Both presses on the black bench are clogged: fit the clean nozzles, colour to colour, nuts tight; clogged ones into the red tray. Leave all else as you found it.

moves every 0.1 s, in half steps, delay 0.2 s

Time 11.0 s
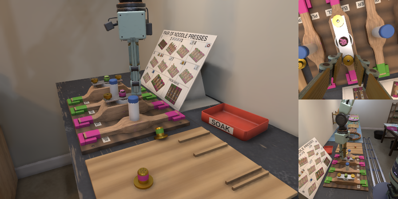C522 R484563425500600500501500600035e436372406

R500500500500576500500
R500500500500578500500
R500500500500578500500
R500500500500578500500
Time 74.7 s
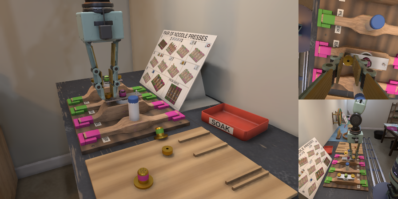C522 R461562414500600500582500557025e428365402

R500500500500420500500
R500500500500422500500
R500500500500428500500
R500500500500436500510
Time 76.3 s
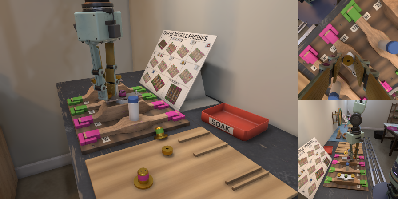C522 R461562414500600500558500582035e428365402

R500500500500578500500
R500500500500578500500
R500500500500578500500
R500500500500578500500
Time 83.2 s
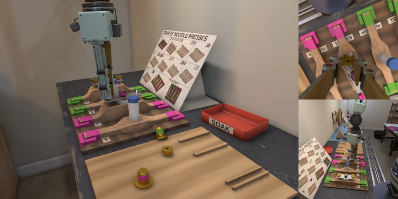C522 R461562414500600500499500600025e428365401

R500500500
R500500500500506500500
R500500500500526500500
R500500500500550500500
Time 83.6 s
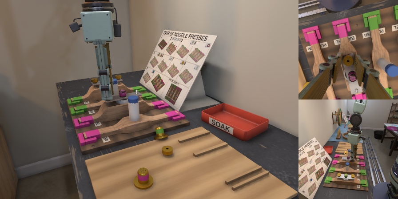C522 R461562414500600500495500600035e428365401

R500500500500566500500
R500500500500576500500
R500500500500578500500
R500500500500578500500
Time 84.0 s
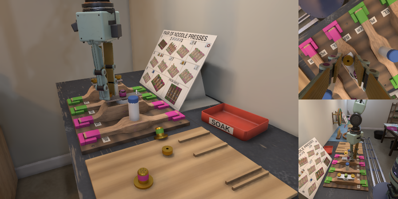C522 R461562414500600500542500591035e428365401

R500500500500578500500
R500500500500578500500
R500500500500578500500
R500500500500580500500
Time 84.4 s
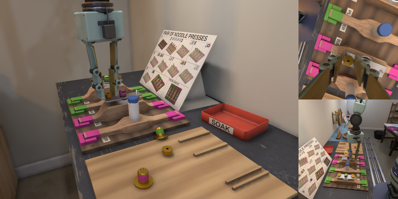C522 R461562414500600500586500551035e428365401

R500500500500578500500
R500500500500578500500
R500500500500578500500
R500500500500578500500
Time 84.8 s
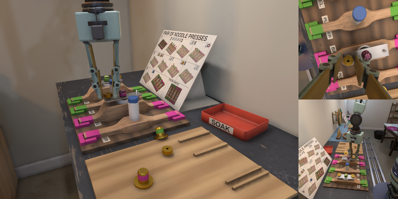C522 R461562414500600500600500492035e428365401

R500500500500578500500
R500500500500578500500
R500500500500578500500
R500500500500578500500
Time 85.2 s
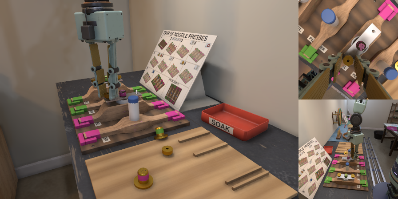C522 R461562414500600500577500437035e428365401

R500500500500578500500
R500500500500578500500
R500500500500578500500
R500500500500578500500
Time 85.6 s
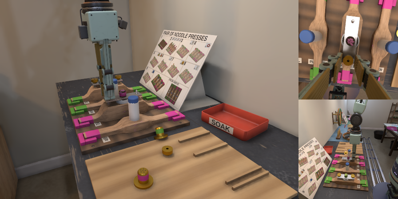C522 R461562414500600500527500404035e428365402

R500500500500578500500
R500500500502578500500
R500500500502578500500
R500500500500578500500
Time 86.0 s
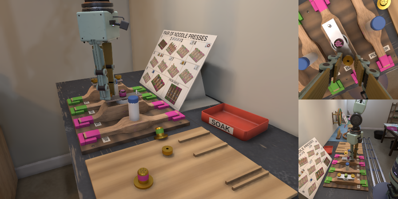C522 R461562414500600500467500406035e428365401

R500500502500578500500
R500500500500578500500
R500500500500578500500
R500500500500578500500
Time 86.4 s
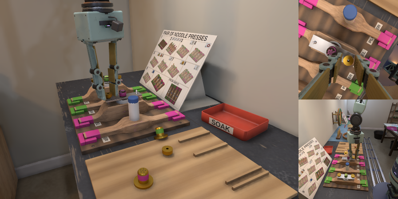C522 R461562414500600500419500441035e428365401

R500500500500570500500
R500500500500558500500
R500500500500534500500
hold
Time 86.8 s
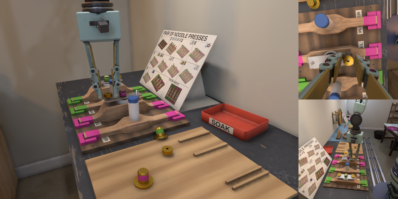C522 R461562414500600500400500491035e428365402

hold
R500500500500500500481
hold
hold
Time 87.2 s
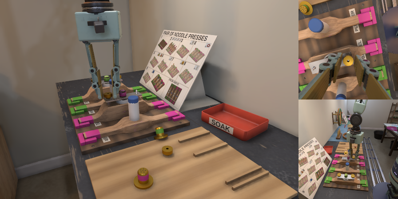C522 R461562414500600500400500496035e428365402

hold
hold
hold
hold
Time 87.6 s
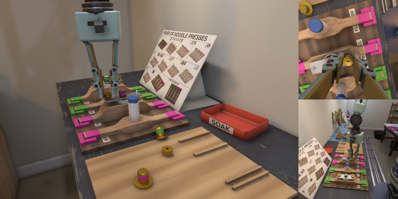C522 R461562414500600500400500496025e428365402

hold
R500500500500474500500
R500500500500448500500
R500500500500434500500
R500500500500426500500
R500500500500424500500
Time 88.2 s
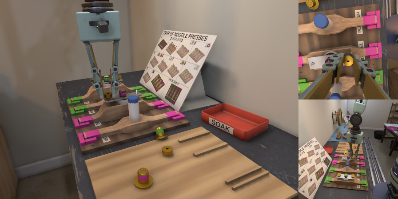C522 R461562414500600500404500470025e428365401

R500500500500424500500
R500500500500424500500
R500500500500422500500
R500500500500424500500
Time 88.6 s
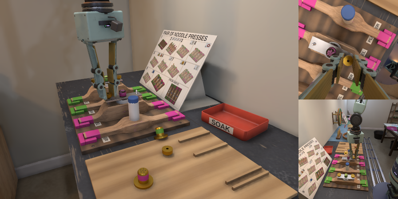C522 R461562414500600500437500422025e428365401

R500500500500424500500
R500500500500424500500
R500500500500422500500
R500500500500422500500
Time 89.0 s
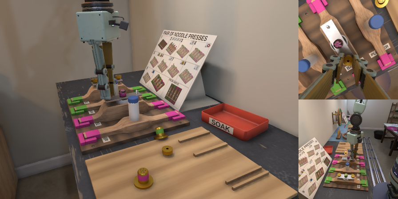C522 R461562414500600500492500400025e428365401

R500500500500424500500
R500500500500424500500
R500500500500424500500
R500500500500424500500
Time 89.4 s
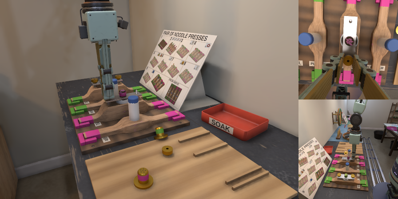C522 R461562414500600500549500413025e428365401

R500500500500422500500
R500500500500424500500
R500500500500424500500
R500500500500422500500
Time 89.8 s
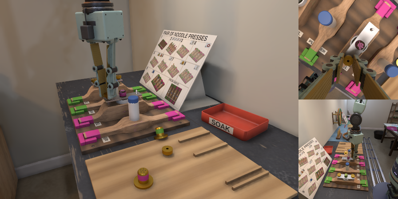C522 R461562414500600500590500456025e428365401

R500500500500422500500
R500500500500424500500
R500500500500424500500
R500500500500424500500
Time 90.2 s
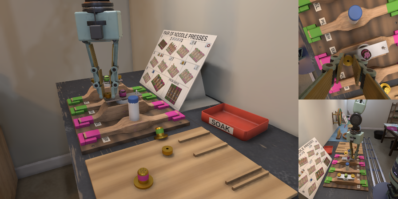C522 R461562414500600500599500514025e428365401

R500500500500424500500
R500500500500424500500
R500500500500424500500
R500500500500424500500
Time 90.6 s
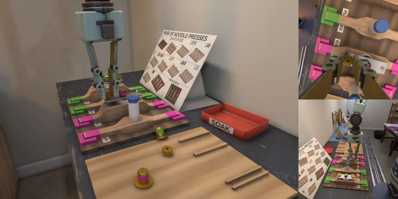C522 R461562414500600500574500567025e428365401

R500500500500424500500
R500500500500430500500
R500500500500442500500
R500498500500468500500
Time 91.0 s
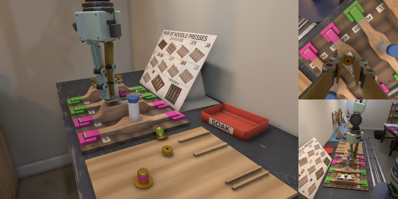C522 R461562414500600500525500597025e428365401

R500496500500490500500
R500492500
R500488500
R500486500
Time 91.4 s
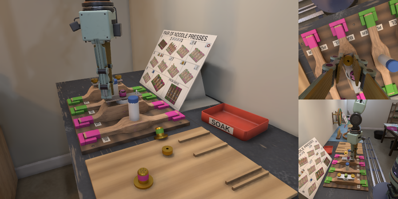C522 R461561414500600500504500600025e427364401

R500486500
hold
hold
hold
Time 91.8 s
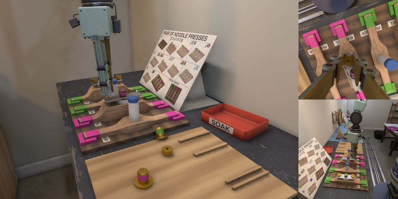C522 R461558414500600500504500600025e425362400

hold
R505478493500504500500
R515460482500510500500
R526462461500528500500
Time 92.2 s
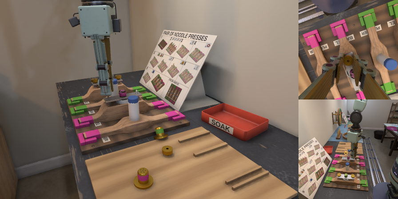C522 R461558414500600500504500600025e423361399

R540480445500546500500
R546490438500562500500
R546492438498570500500
R546496438496572499500
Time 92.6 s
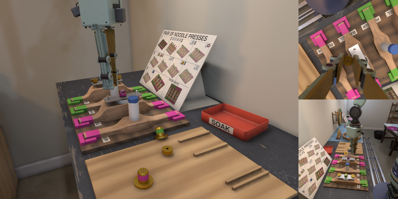C522 R467551405499600501530499595025e422359389

R546498436496574499500
R546502436496574499500
R546504436496574497500
R546506438496574497500
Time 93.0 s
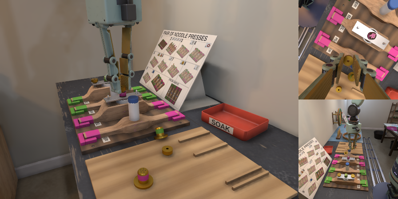C522 R478550391499600502577500564025e427360380

R546506438496574499500
R546510438496572499500
R546514438496572499500
R546516438496574497500
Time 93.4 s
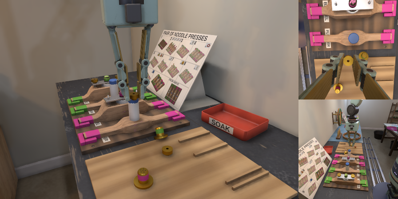C522 R488551378499600502599501513025e433364372

R546520438496574497500
R545524440496574497500
R543530444496574499500
R540536445496574499500
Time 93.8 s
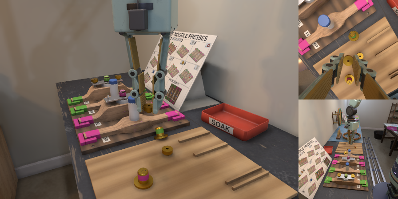C522 R498555364499600501591501458025e440369363

R538542447496574497500
R535550453497572495500
R530560462496566497500
R518568474498550498500
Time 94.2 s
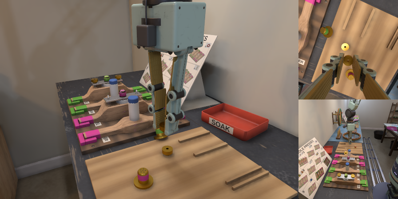C522 R506563352499600501553502415025e450378356

R512570486496532497500
R505558493497516495500
R500542498
R496520501
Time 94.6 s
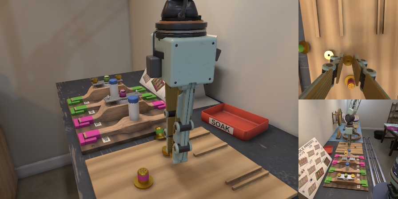C522 R510577347499600501523501403025e460388353

R500508502500500500500
hold
hold
R500502500500500500516
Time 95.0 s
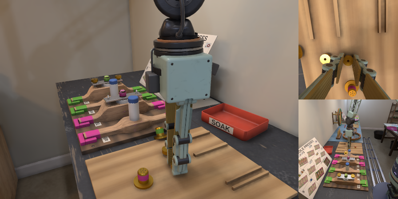C522 R510581347500600500522500402025e461390353

hold
hold
hold
hold
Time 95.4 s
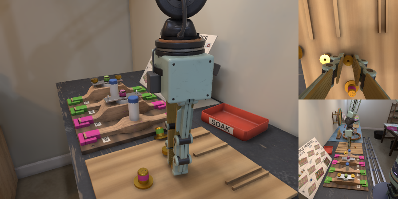C522 R510581347500600500522500402033e461390353

hold
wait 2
R500478500
R497454504
R490432515500498500500
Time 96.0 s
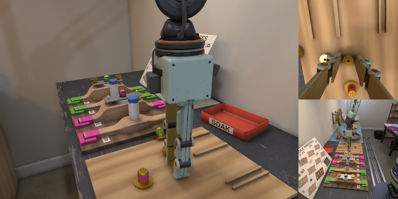C522 R510581347500600500522500402041e460389353

R485424530500496500500
R474426551500494500500
R466438566500494502500
R461452575500492502500
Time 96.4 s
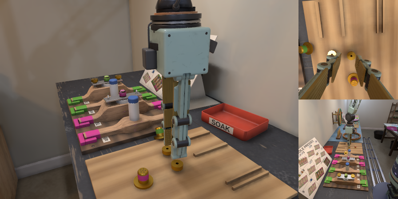C522 R508566352501600500524500403041e449376358

R456460580502492502500
R455466584502492502500
R455474586501492504500
R455480588503492505500
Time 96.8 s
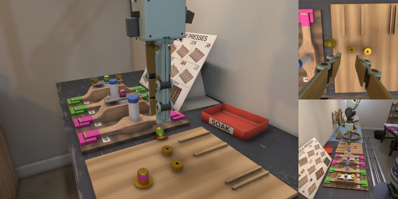C522 R499555369502600499529498404041e438367370

R455484588504492503500
R453490588504492503500
R452492590504492503500
R452496590503492505500
